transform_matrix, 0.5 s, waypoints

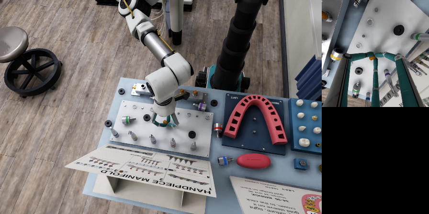R 573 -258 26, 2 3 -100, 100 3 2, 7, tips 0 -12 199, 3 2 199, -11 7 199. Base. Camera 906 -146 868, -42 -17 -89, -22 97 -8
matrix: -0.032 0.999 0.018 0.573 0.999 0.032 0.028 -0.258 0.027 0.019 -0.999 0.026; gripper: 0.007; thumb: 0.000 -0.012 0.199; index: 0.003 0.002 0.199; middle: -0.011 0.007 0.199
base: 0.000 0.000 0.000

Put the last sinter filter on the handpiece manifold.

matrix: -0.100 0.952 0.288 0.509 0.860 -0.063 0.506 -0.320 0.500 0.298 -0.813 0.055; gripper: 0.000; thumb: 0.000 -0.008 0.198; index: 0.000 0.000 0.197; middle: -0.005 0.003 0.198
